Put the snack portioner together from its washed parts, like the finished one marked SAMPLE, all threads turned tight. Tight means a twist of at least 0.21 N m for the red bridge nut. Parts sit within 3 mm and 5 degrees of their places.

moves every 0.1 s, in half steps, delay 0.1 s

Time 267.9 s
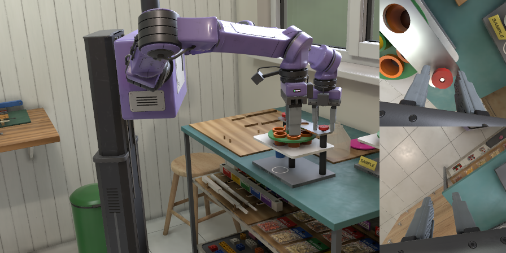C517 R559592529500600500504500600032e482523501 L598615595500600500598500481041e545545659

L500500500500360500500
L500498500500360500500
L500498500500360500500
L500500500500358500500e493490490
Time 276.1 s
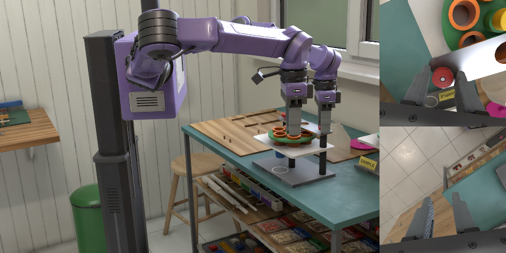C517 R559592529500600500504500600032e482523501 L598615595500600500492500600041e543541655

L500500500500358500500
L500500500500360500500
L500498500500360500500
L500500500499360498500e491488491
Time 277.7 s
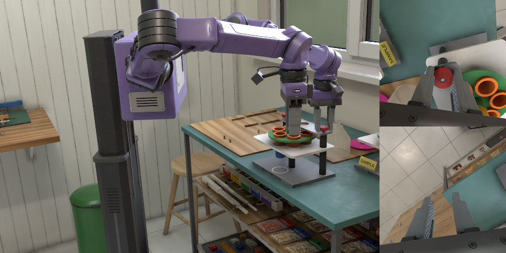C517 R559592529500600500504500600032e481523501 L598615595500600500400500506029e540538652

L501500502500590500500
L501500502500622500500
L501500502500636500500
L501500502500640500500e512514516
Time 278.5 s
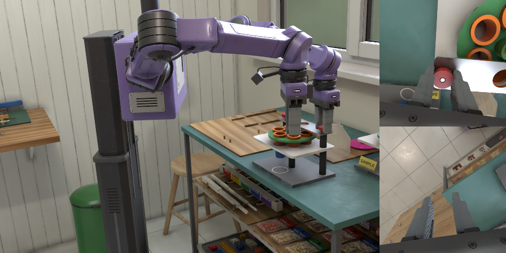C517 R559592529500600500504500600032e481523501 L598615595500600500489500599029e543541656

L503500500500642500500e508518511
L503500500500640500500
L503500500500640500500
L503500500500640500500
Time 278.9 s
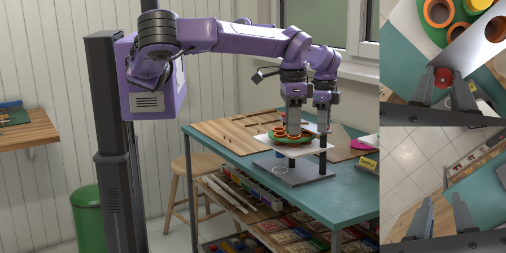C517 R559592529500600500504500600032e481523501 L598615595500600500573500569029e544544657

L503500500500642500500e505516511
L503500500500642500500
L502500499499640498500
L502500499499640498500
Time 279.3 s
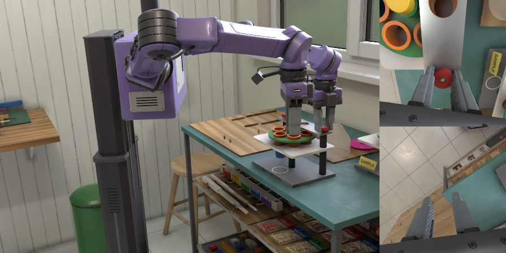C517 R559592529500600500504500600032e482523501 L598615596500600500600500503029e545546659

L502500499499640498500e505516511
L502500499499642498500
L500500500500642500500
L500500500500642500500
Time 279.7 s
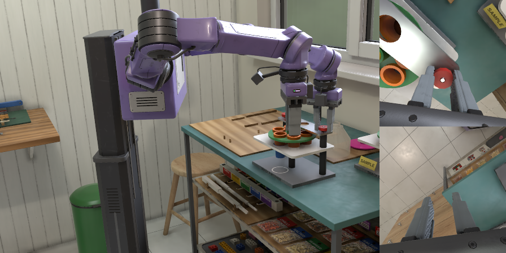C517 R559592529500600500504500600032e481523501 L598615595500600500570500429029e546549660

L500500500500640500500e503518508
L500500500500640500500
L500500500500640500500
L500500500500642500500
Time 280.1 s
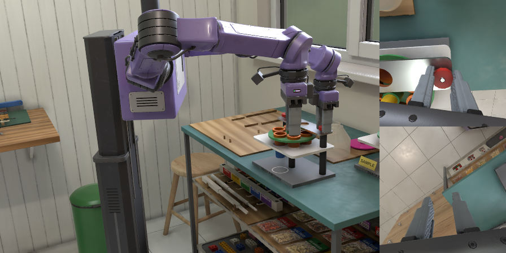C517 R559592529500600500504500600032e481523501 L598615595500600500496500400029e546551661

L500500500500642500500e504518505
L500500500500642500500
L500500500500634500512
L501500502500594500500
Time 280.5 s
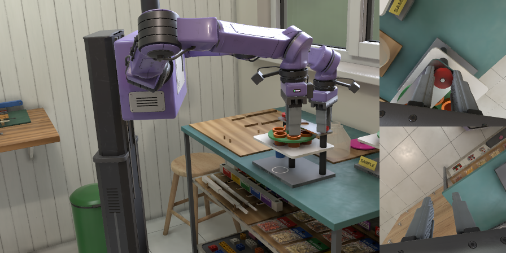C517 R559592529500600500504500600032e481523501 L598615595501600500424501435041e547554661

L500500500500550500500
hold
L500500500500498500500
L500500500500456500500
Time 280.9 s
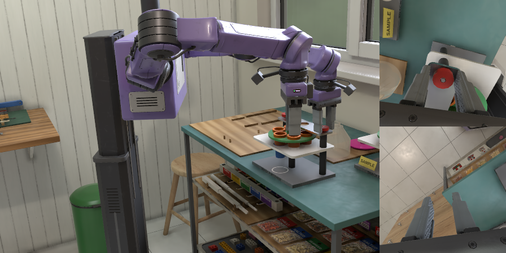C517 R559592529500600500504500600032e481523501 L598615595501600500412501452041e547554661

L500500500498410501500e500496500
L500500500498378501500
L498500501500364500500
L498498501500360500500
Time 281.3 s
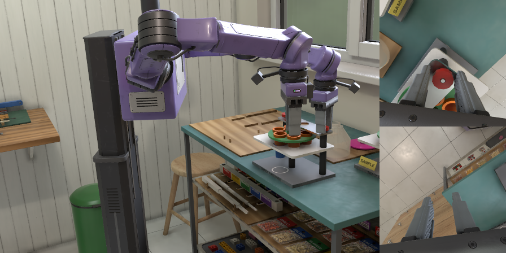C517 R559592529500600500504500600032e481523501 L598616595500600500454500411041e546553661

L498498501500360500500e499484498
L500498500500360500500
L500500500500360500500
L500500500500358500500e496486495
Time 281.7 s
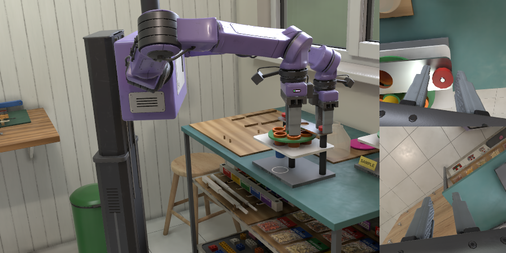C517 R559592529500600500504500600032e481523501 L598615595500600500534500406041e546550660

L500500500500358500500
L500500500500358500500
L501500502500360500500e496490495
L501498502500360500500
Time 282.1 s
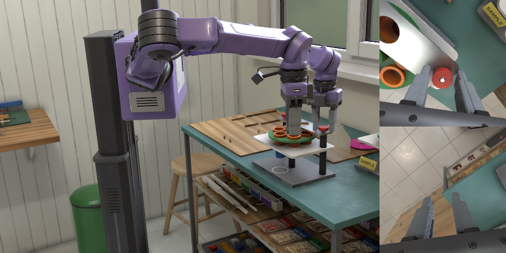C517 R559592529500600500504500600032e481523501 L598615595500600500592500461041e545547659

L498500501500360500500
L500500500500358500500
L500498500500358500500
L500500500500360500500e493486493
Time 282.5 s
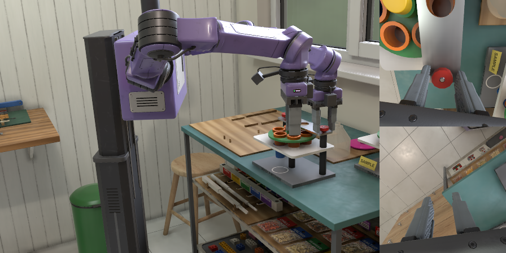C517 R559592529500600500504500600032e481523501 L598616595500600500591500541041e544545658

L500498500499360498500
L498500501500360500500
L500500500500358500500
L500500500500358500500e493492493
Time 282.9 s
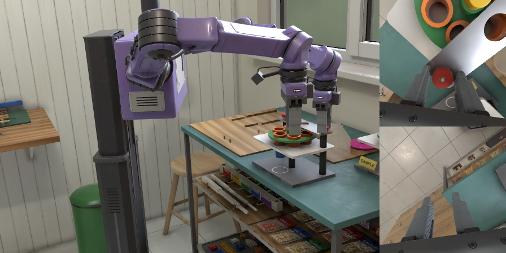C517 R559592529500600500504500600032e482523501 L598616596500600501522499598041e543542656

L500500500499360498500
L500498500499360498500
L501498502500360500500
L498500501498358501500
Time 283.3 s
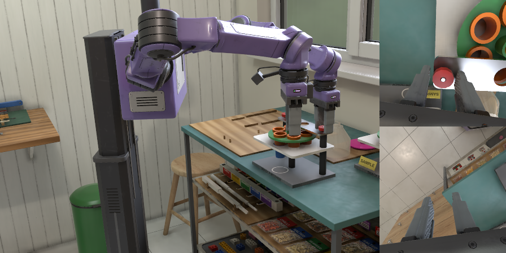C517 R559592529500600500504500600032e482523501 L598615595500600500452500588041e542540655

L500500500500358500500
L500500500499360498500e491488491
L500500500499368498500
L500498500500406500500
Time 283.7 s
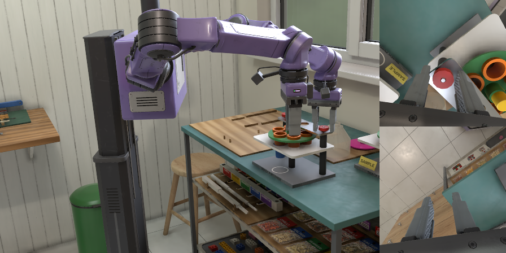C517 R559592529500600500504500600032e481523501 L598615595501600500402501518041e541539653

L498498501500448500500
hold
hold
hold
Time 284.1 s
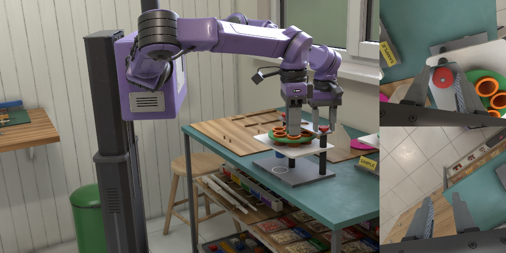C517 R559592529500600500504500600032e481523501 L598615595500600500400500503041e540538652

hold
L500500500500500500460
hold
hold
hold
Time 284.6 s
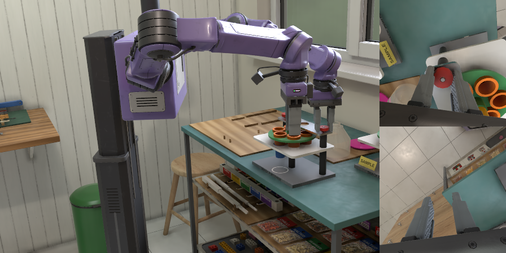C517 R559592529500600500504500600032e481523501 L598615596500600500400500503029e540538652

L502500499500526500500
L500500500500570500500
L500500500500608500500
L500500500500630500500
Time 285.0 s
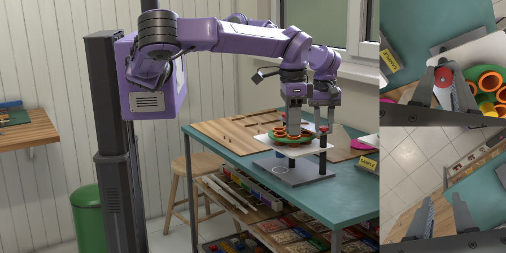C517 R559592529500600500504500600032e481523501 L598615596501600500406501534029e541538653

L500500500500638500500e513514515
L500500500501640502500
L500500500501642502500
L500500500501642502500
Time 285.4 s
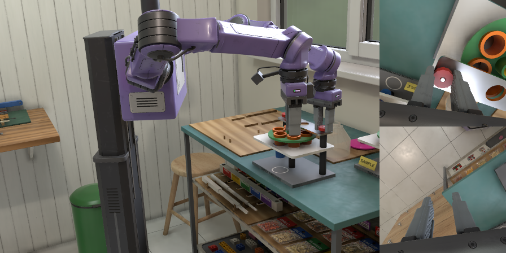C517 R559592529500600500504500600032e481523501 L598615595501600500459500591029e542540655

L500500500501642502500
L500500500500640500500e511516512
L500500500502640499500
L500500500502640499500
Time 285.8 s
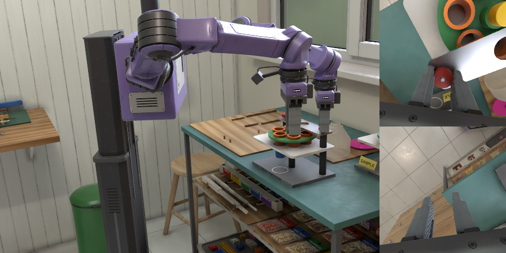C517 R559592529500600500504500600032e481523501 L598615595500600500549500587029e544543657

L500500500502640499500
L501500502502642499500
L501500502502642499500e509520509
L501500502502642499500
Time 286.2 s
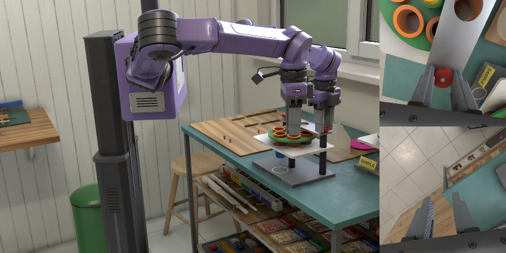C517 R559592529500600500504500600032e481523501 L598615595500600500594500533029e545545658

L501500502500640500500
L501500502500640500500
L501500502500640500500
L501500502500642500500e504518509
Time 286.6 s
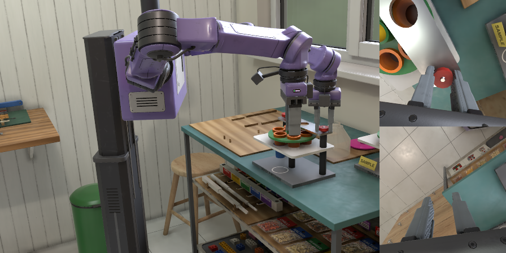C517 R559592529500600500504500600032e481523501 L598616595500600500589500454029e546548660

L501500502500642500500
L501500502500642500500
L501500502500640500500
L503500500500640500500
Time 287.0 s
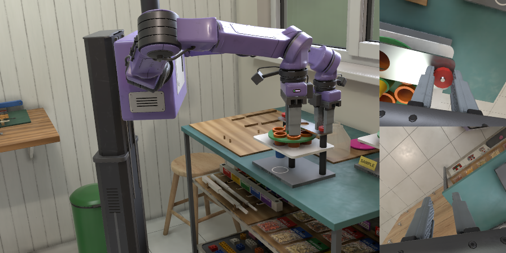C517 R559592529500600500504500600032e481523501 L598616595500600500526500403029e546550661

L503500500500640500500e501518502
L503500500500640500500
L503500500500640500500
L503500500500642500500e504516505
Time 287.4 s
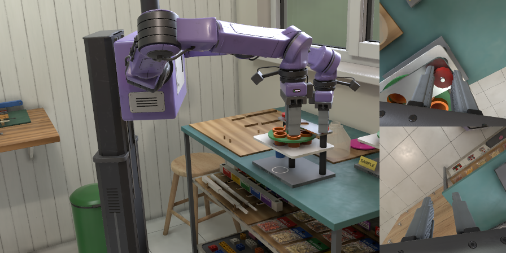C517 R559592529500600500504500600032e481523501 L598616595500600500439500421029e546553661

L503500500500616500512
L503500500500574500500
hold
L497500500
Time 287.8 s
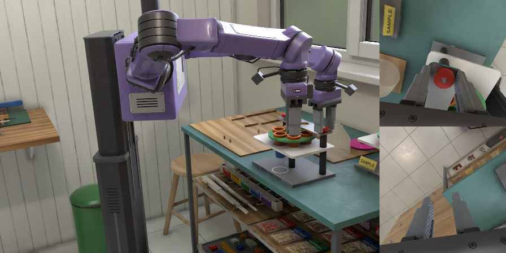C517 R560592529500600500504500600032e481523501 L599616596500600500412500452041e546555661

L497500500500478500500
L497500500500432500500
L500500500500390500500e499490498
L500500500499368498500
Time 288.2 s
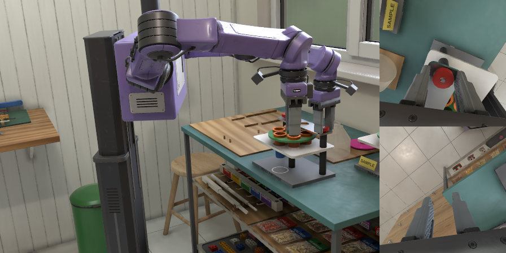C517 R559592529500600500504500600032e481523501 L598616595500600500430500429041e546554661

L500500500499362498500
L500500500500360500500e496488498
L500498500498360501500
L500498500500358500500
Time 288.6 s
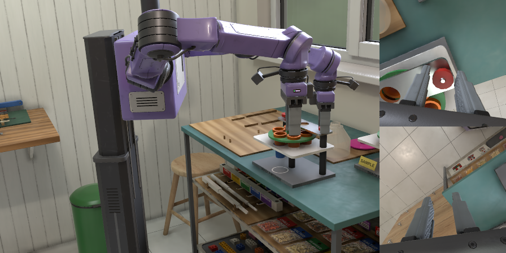C517 R559592529500600500504500600032e481523501 L598616595500600500514500401041e546551661

L500498500500358500500
L498500501500360500500e499490496
L500500500500360500500
L500500500500360500500
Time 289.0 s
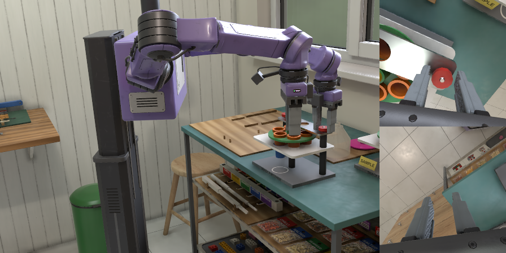C517 R559592529500600500504500600032e481523501 L598616595500600500576500435041e546549660

L500500500500358500500
L500498500499358498500
L498500501500360500500e496488498
L498498501500360500500
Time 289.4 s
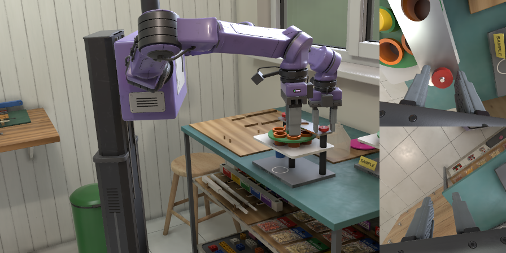C517 R559592529500600500504500600032e481523501 L598616595501600500599499511041e545546659

L498500501498360501500
L500500500500358500500
L501500502500358500500
L500500500500360500500
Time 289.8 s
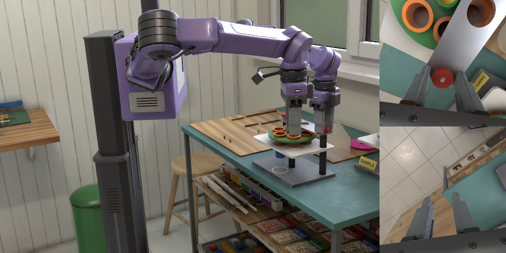C517 R559592529500600500504500600032e481523501 L598616595500600500559500581041e544544657

L500498500499360498500e497488492
L500498500499360498500
L500500500500358500500
L500500500500360500500
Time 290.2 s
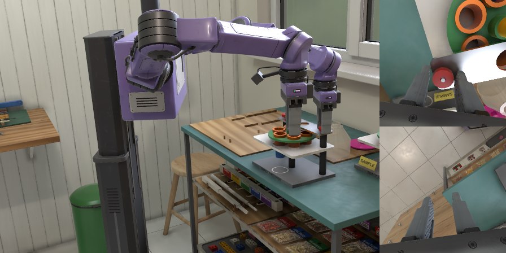C517 R559592529500600500504500600032e481523501 L598616595501600500481500598041e543542655

L500500500498360501500
L500498500499360498500
L501498502499358498500e494488492
L500500503500358500500
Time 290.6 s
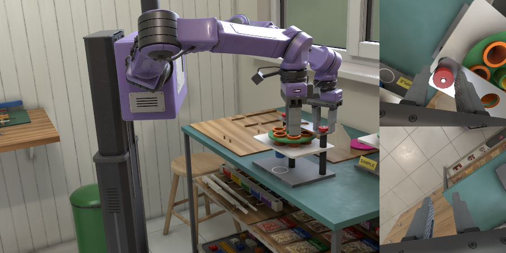C517 R559592529500600500504500600032e481523501 L598616595501600500415500553041e541539653

L500500500500384500500
L500500500500428500500
hold
hold
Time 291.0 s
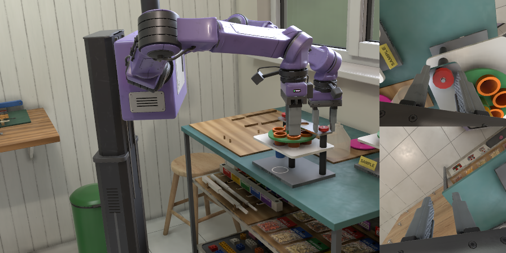C517 R559592529500600500504500600032e481523501 L598616595500600500400500504041e540539652

hold
hold
L500500500500500500460
hold
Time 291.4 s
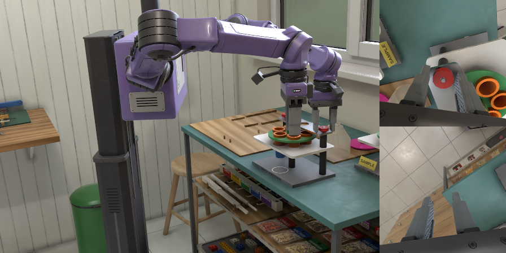C517 R559592529500600500504500600032e481523501 L598616595500600500400500504029e540539652

hold
hold
L501500502500508500500
L501500502500546500500
L501500502500590500500
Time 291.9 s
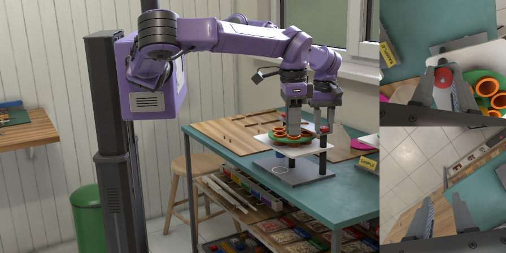C517 R559592529500600500504500600032e481523501 L598616595500600500401500510029e540539652

L501500502500622500500
L501500502500636500500
L501500502500640500500e512512516
L501500502500640500500
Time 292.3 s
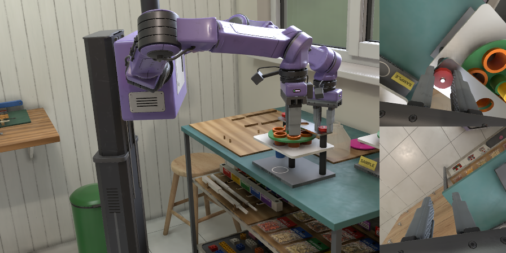C517 R559592529500600500504500600032e481523501 L598616595500600500434500575029e542540654

L501500502500640500500
L501500502500640500500
L501500502500642500500
L501500502500642500500e511518515
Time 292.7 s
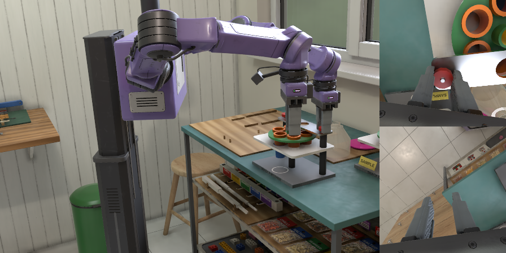C517 R559592529500600500504500600032e481523501 L598616595500600500510500600029e543542656

L503500500500642500500
L503500500500640500500
L503500500500640500500
L501498502500640500500
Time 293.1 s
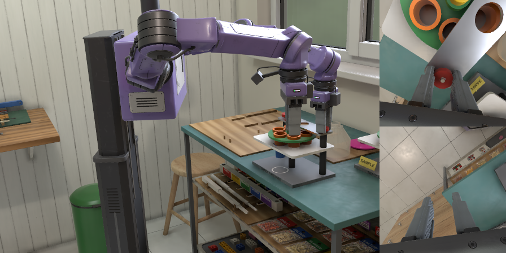C517 R559592529500600500504500600032e481523501 L598616595500600500580500560029e544545658

L500498500500640500500
L500498500502640499500e507518507
L500498500502642499500
L500498500500642500500
